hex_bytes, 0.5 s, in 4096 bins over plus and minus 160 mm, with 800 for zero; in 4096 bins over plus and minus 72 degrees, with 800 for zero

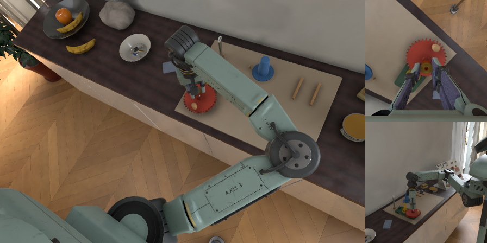R -104 710 385, -1 100 0, -99 0 -15, 25. Base. Camera 816, -20 92 35, 98 21 0

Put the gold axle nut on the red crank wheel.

7F17F784B80280E7FFFFF800800800
